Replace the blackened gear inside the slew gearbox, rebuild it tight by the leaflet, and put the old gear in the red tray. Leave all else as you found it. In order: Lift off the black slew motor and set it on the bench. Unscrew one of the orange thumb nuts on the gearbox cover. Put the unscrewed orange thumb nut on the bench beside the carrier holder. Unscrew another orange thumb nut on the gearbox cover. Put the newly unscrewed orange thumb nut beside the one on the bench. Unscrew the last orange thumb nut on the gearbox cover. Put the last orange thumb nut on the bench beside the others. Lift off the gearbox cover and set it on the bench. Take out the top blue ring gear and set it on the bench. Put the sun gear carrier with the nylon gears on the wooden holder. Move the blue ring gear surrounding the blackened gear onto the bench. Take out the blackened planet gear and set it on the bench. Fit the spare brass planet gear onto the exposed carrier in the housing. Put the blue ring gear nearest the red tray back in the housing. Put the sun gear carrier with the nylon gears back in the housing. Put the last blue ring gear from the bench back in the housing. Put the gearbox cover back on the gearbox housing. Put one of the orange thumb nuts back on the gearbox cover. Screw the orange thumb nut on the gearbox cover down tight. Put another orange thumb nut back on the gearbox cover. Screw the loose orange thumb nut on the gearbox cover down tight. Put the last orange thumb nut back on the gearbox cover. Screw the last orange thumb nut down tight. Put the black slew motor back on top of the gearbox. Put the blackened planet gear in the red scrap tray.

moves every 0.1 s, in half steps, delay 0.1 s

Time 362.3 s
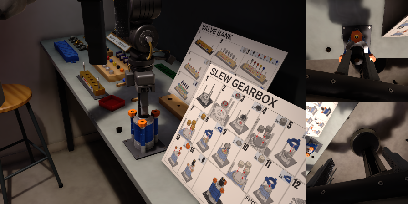C528 R484540354500600500483500401110e476463290 L490618451501600500521500402026e458523495

L498492499
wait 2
L500496497
L500500497499500502513
hold
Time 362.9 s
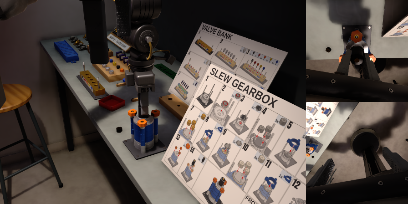C528 R484540354500600500483500401110e476463290 L490618451501600500521500402026e458523495

L498500499
hold
L499498502
L499476502
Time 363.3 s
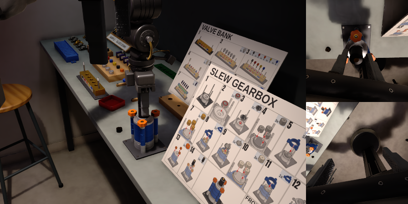C528 R484540354500600500483500401110e476463290 L490618451500600500521500402039e458523495

L497452500500502500500
L491438508501508498500
L479444519500514500500
L463486537500516500500
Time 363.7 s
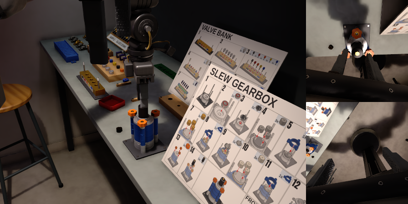C528 R484540354500600500483500401110e476463290 L489609452501600500518500402039e452517497

L452534551500516500487
L444560560502514501500
L444564560502514501500
L446564554500514500500
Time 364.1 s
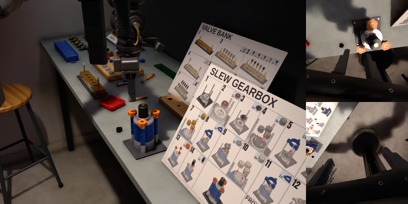C528 R484540354500600500483500401110e476463290 L479615463500600500507500400026e439525505

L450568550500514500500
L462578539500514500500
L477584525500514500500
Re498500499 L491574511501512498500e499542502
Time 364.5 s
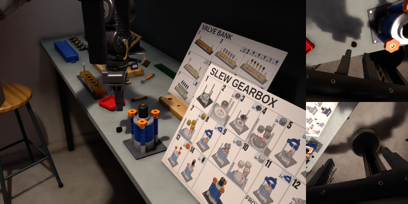C528 R484540354500600500483500401110e476463290 L470630472500600500496500400026e431534508

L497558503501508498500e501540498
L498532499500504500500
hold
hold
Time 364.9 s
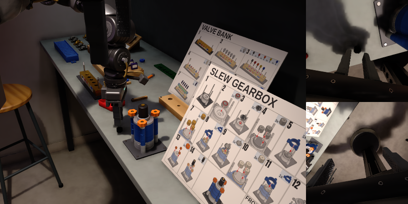C528 R484540354500600500483500401110e475463290 L469640473500600500491500400026e431539508

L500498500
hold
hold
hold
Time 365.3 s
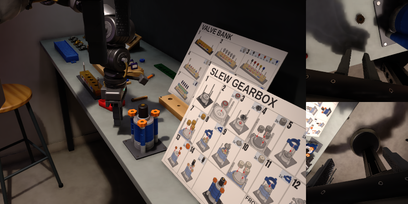C528 R484540354500600500483500401110e475463290 L469640473500600500491500400026e431539508

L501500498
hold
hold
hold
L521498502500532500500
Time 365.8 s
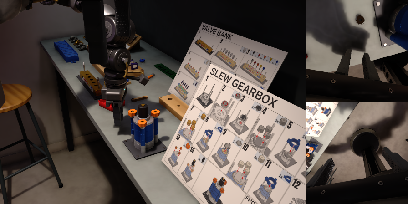C528 R484540354500600500483500401110e475463290 L469640473500600500491500400026e432539508

L543498502500566500500
L558500502500590500500
L564500502500600500500e550494482
L563498503501596498500e548490480
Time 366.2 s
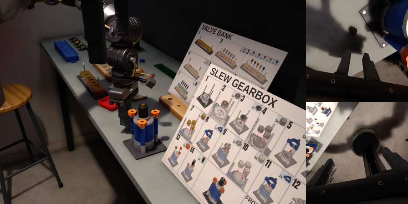C528 R484540354500600500483500401110e475463290 L478640473500600500446500416026e440539505

L553498503501582498500e541490482
L530500502500550500500
L510500501500520500500
L500498500
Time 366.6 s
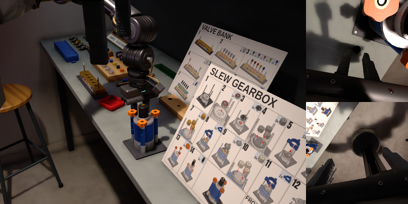C528 R484540354500600500483500401110e475463290 L487640474500600500413500451026e445537503

hold
hold
hold
L498520499
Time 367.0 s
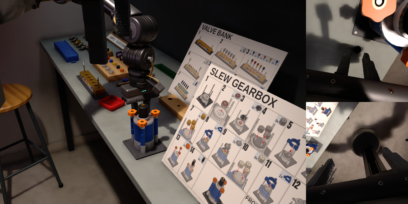C528 R484540354500600500483500401110e475463290 L487640474500600500413500451026e445537503

L498538499
L498540499
L500530500500500500496
L500516500
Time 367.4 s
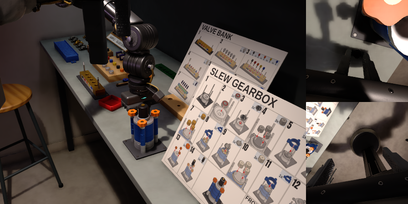C528 R484540354500600500483500401110e475463290 L487647474500600500413500451026e447541502

hold
L500498497498500499496
hold
L500500500500500500496
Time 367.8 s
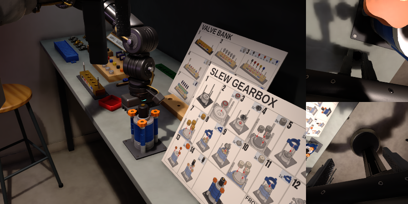C528 R484540354500600500483500401110e475463290 L487648473500600500413500451019e447541502

hold
L500500500500500500496
hold
hold
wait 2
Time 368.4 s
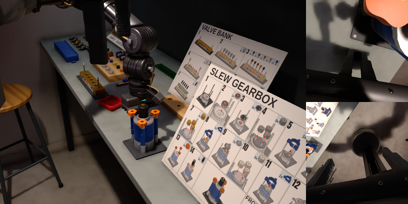C528 R484540354500600500483500401110e475463290 L487648473500600500413500451016e447541502

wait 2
L492480509500496500500
L485460521500490500500
L467460548500486500500
L450474575500484500500
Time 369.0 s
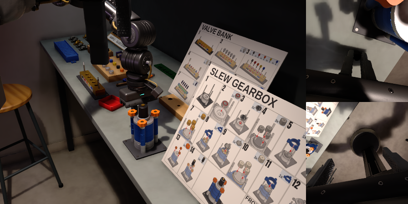C528 R484540354500600500483500401110e475463290 L484642478500600500416500446016e440539505

L441484592500484500500
L439486595502482501500
L440484593502482501500
L441484592500482500500
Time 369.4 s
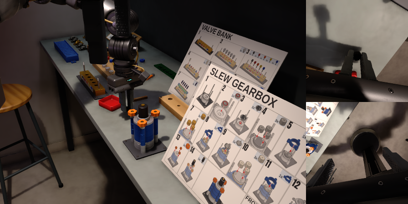C528 R484540354500600500483500401110e475463290 L471639498500600500423500436016e421538511

L441486589500484500500
L443486586502484501500
L454488571502486501500
L467492551500490500500
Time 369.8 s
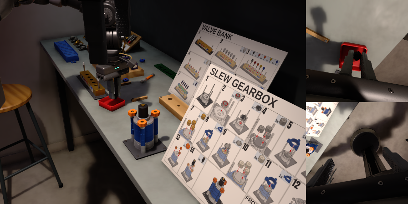C528 R484540354500600500483500401110e475463290 L460636515500600500431500428016e406539512

L482496527
hold
hold
hold
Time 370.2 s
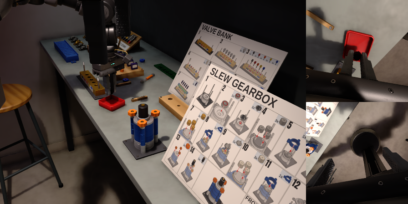C528 R484540354500600500483500401110e475463290 L458635518500600500433500426016e404539512

L501518498
L503536497
L501546498
L501544498501500498500
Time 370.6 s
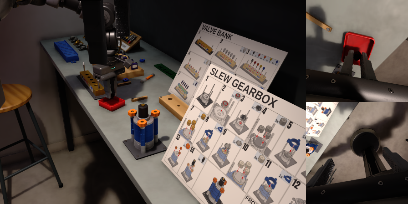C528 R484540354500600500483500401110e475463290 L458641518500600500432499426016e407540512

L501536498
L500522500
L498510499
hold
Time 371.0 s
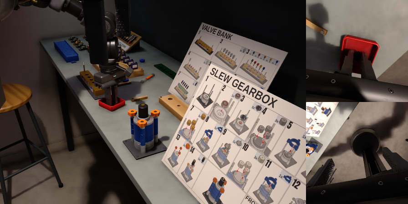C528 R484540354500600500483500401110e475463290 L458647518501600500432500426017e409541512

hold
hold
L500502500500500500510
hold
hold
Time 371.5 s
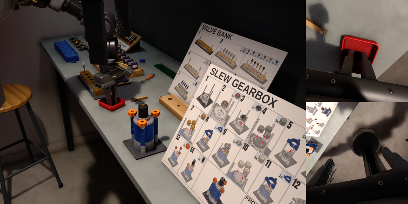C528 R484540354500600500483500401110e475463290 L458647518501600500433501426022e409541512

hold
L500490500
L498470499
L501448493
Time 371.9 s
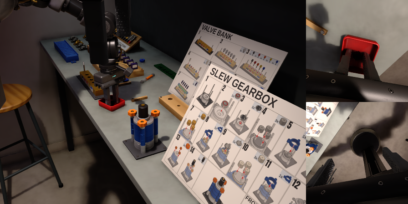C528 R484540354500600500483500401110e475463290 L458645518501600500432501426026e408540512

L506432484
L513426469
L519426453
L522428443500500503523
